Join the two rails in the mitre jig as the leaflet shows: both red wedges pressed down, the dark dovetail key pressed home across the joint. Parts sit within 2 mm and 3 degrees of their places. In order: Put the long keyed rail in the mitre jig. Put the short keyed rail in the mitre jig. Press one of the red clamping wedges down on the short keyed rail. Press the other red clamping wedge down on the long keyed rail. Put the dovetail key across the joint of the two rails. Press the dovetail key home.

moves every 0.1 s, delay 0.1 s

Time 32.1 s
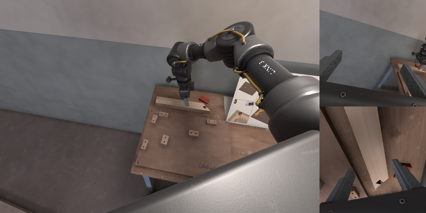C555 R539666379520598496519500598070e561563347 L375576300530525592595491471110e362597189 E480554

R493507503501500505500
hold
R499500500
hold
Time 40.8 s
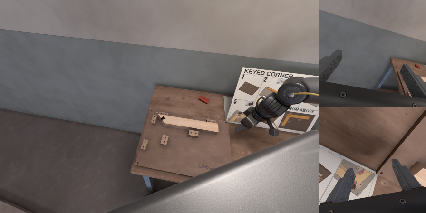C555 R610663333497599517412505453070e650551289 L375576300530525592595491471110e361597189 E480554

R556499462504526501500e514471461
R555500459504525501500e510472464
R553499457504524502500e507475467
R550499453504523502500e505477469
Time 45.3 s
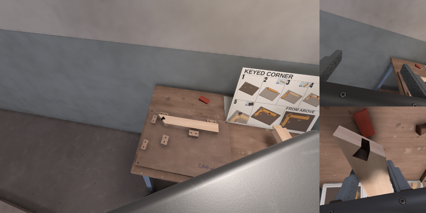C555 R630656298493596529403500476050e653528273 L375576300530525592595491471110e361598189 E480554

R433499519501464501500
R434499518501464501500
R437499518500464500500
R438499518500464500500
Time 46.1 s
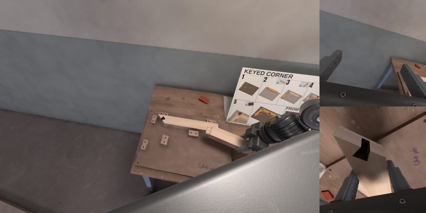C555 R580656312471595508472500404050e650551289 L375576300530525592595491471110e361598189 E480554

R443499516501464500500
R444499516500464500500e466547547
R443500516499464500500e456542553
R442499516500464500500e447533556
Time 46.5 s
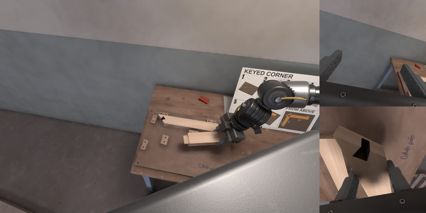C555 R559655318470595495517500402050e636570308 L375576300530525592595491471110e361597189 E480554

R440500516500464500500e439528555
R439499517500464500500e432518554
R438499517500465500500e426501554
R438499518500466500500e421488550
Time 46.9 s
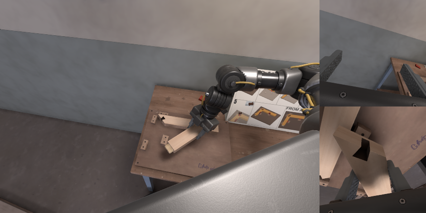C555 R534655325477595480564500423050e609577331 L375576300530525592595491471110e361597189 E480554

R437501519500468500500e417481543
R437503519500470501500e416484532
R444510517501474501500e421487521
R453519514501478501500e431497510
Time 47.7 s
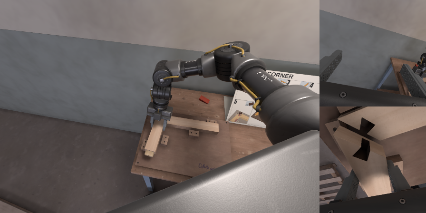C555 R501670336492595471596499471050e559576344 L375576300530525592595491471110e362597189 E480554

R501516500
R501508499
hold
hold
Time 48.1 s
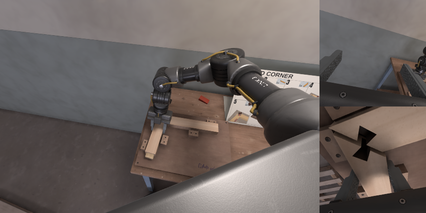C555 R500674336492595471596500471050e558578343 L375576300530525592595491471110e362598189 E480554

hold
hold
hold
R499500502500500501500
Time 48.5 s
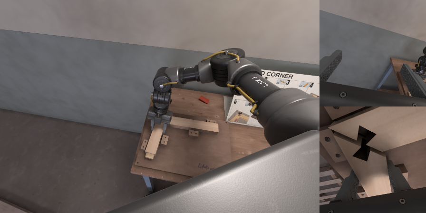C555 R500674335492595471596500471050e558578343 L375576300530525592595491471110e362598189 E480554

R498502504
R499502504
R499502504
R500501504
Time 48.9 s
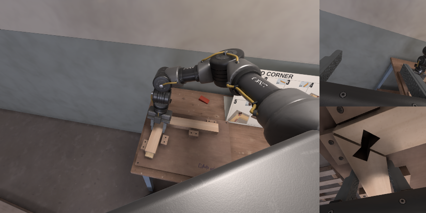C555 R500676337491595471596500470050e557579343 L375576300530525592595491471110e362598189 E480554

R500501503
hold
hold
hold
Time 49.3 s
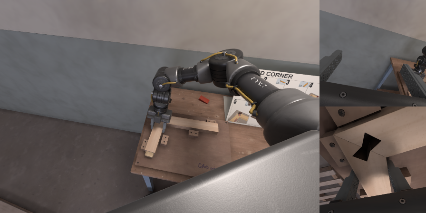C555 R500676338491595471596500470050e557579343 L375576300530525592595491471110e362598190 E480554

R500500501
hold
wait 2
R500500501500500500512
hold
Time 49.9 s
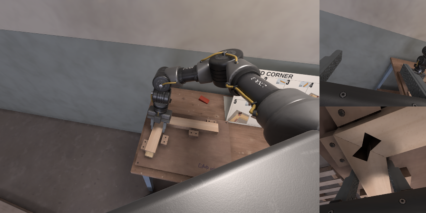C555 R500676338491595471595500470060e557579343 L375576300530525592595491471110e362598189 E480554

hold
hold
hold
R502487501
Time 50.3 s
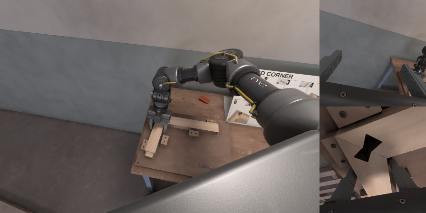C555 R500675338491595471596500470062e557579343 L375576300530525592595491471110e362598189 E480554

R504473504500501500500
R518468516501510498500
R536476527502521495500
R547485534503529494500
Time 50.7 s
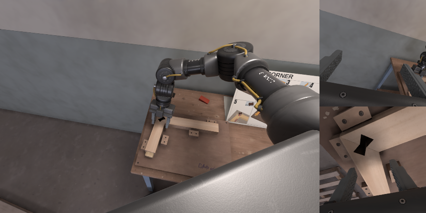C555 R508665344490596474590498457062e567572345 L375576300530525592595491471110e362598189 E480554

R547493534503533494500
R544497533503535494500
R541499532503535494500
R539500530503535495500
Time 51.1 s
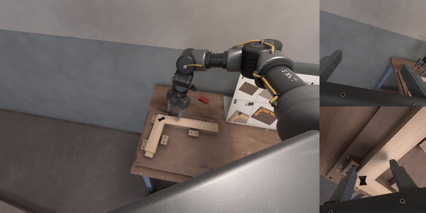C555 R527663359488598485554494416062e583570343 L375576300530525592595491471110e362598189 E480554

R538500529504535496500e529496493
R538500529503536497500
R538499529503535498500
R539500529503535499500
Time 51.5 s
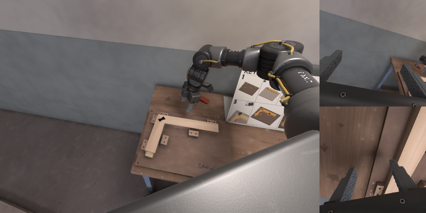C555 R541663370487599494512496401062e594570340 L375576300530525592595491471110e362598189 E480554

R540499531503535500500
R541500532503534501500
R541501531503532501500
R538504529502528502500
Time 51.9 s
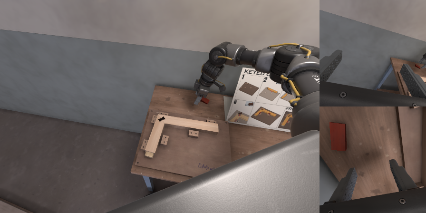C555 R558663383486599505464500407062e603570336 L375576300530525592595491471110e362598189 E480554

R534507527502522502500
R526511522501515501500
R516514515501507500500
R507511508501502500500
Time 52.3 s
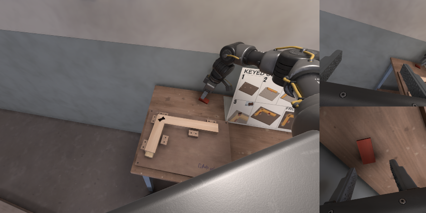C555 R570668392486599510443500418062e603573335 L375576300530525592595491471110e362598189 E480554

R503505504
R500501500500500500500
R500500499
hold
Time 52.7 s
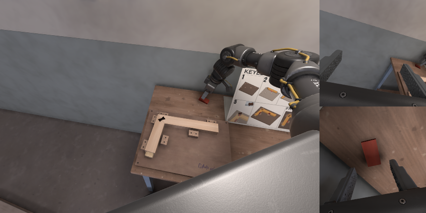C555 R570669392486598510443500418062e602574336 L375576300530525592595491471110e362598189 E480554

R499505501500500500486
R496519502
R495529503
R495529503
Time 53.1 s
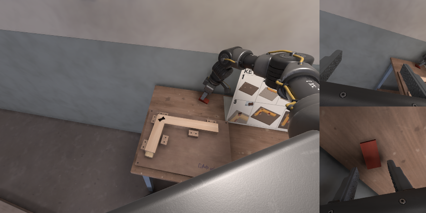C555 R569677393486599509443500418048e598578336 L375576300530525592595491471110e362598189 E480554

R497521502
R499510501
R500502500
hold
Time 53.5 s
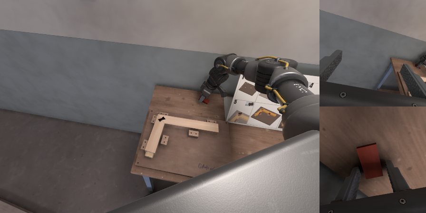C555 R568681394486598510443500418048e594581336 L375576300530525592595491471110e362598189 E480554

hold
R500500500500500500460
R500500500500500500460
R500500500500500500460
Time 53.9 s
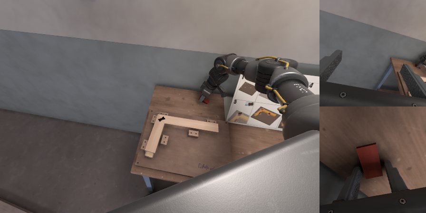C555 R568681394486598510443500418031e594581336 L375576300530525592595491471110e362598189 E480554

R500500500500500500490
R500499500500500500490
R498491498500498500490
R496481496500495500500e513485500
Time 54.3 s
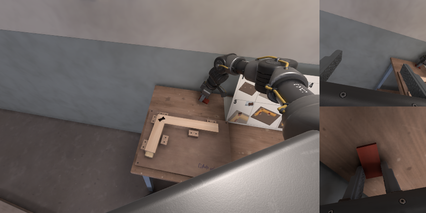C555 R567678393486599510445500417031e595580336 L375576300530525592595491471110e362598189 E480554

R492479493500486500500e511482502
R489483490500475500500
R486489489500467500500
R486493489500465500500
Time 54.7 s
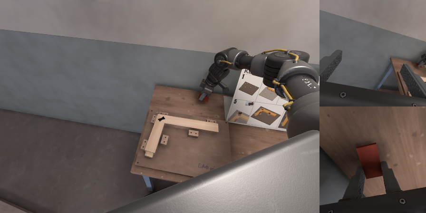C555 R563672390484598505472501404031e598574338 L375576300530525592595491471110e361598190 E480554

R487497489499465500500
R488498489499465500500
R489499489500464500500
R489499490500465500500
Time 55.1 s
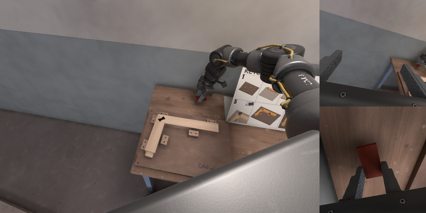C555 R558671385483599495529500404031e593571340 L375576300530525592595491471110e362597189 E480554

R489500489500465500500
R489500490500465500500
R490502490500464500500
R490502490500464500500e480492508
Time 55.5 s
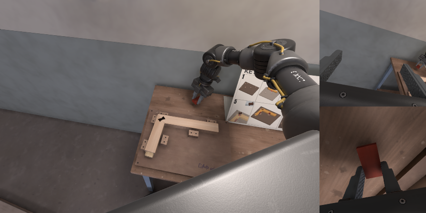C555 R553672381488599488572500430031e587569343 L375576300530525592595491471110e362597189 E480554

R490503490499465500500
R489504490500466500500
R490506491500469500500
R492506492500472500500
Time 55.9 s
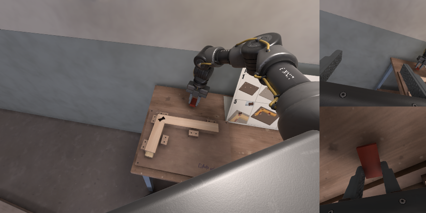C555 R549674377495598483595500470031e579567345 L375576300530525592595491471110e362598189 E480554

R493507493500476500500
R494509494500480500500
R496511496500486500500
R497512497500492500500
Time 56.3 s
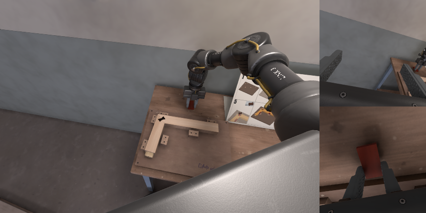C555 R547678375499598482600500496031e573569346 L375576300530525592595491471110e362598189 E480554

R499509498
hold
hold
R500500500
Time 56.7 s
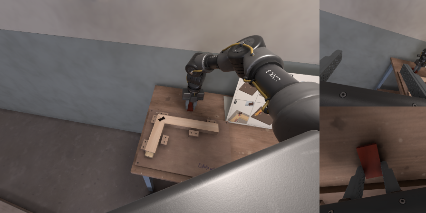C555 R547679374500598483600500497031e571570345 L375576300530525592595491471110e362598189 E480554

hold
R500501500
R500503500
R500504500
hold
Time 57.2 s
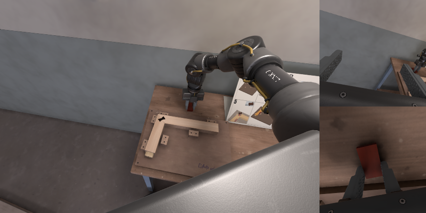C555 R547680374500598482600500497031e571571345 L375576300530525592595491471110e362598189 E480554

hold
hold
R500500500500500500521
hold
hold
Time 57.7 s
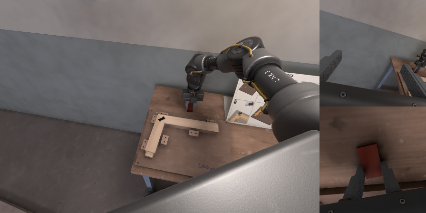C555 R547680374499599483600500497039e571571345 L375576300530525592595491471110e362598189 E480554

hold
hold
hold
R500496499501500500500
R500486496504500500500
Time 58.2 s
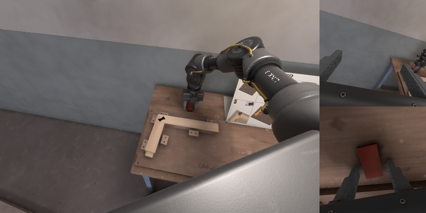C555 R547680374500599483600500497052e572571345 L375576300530525592595491471110e362598189 E480554

R501479494511500500500
R501482493522499499500
R500487493530499499500
R499491493533500500500e531495492
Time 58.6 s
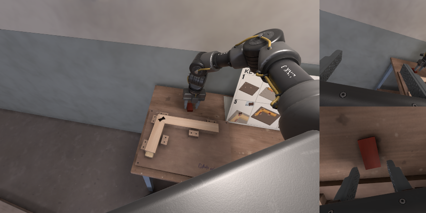C555 R547674372501600505600499497052e587563344 L375576300530525592595491471110e362598189 E480554

R499493493530500500500
R499496493527500500500e516511493
R500497494523500500500e513521490
R501497494518500499500
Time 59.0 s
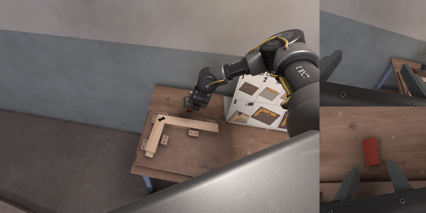C555 R547671369501588547600500497052e595567341 L375576300530525592595491471110e362598189 E480554

R500497495513500499500
hold
R500500499502500500500
hold
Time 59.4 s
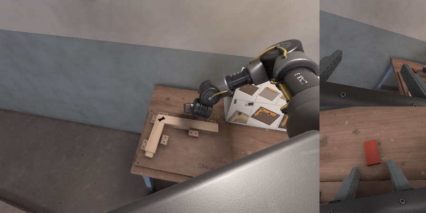C555 R546670368502582557600500497052e595570340 L375576300530525592595491471110e362598189 E480554

hold
R500513509
R500524517
R501526518e495516497
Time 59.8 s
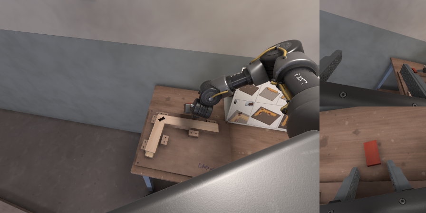C555 R546674370502582557600500497052e594572340 L375576300530525592595491471110e362598190 E480554

R501520514e500516495
R501512508e502512495
hold
hold
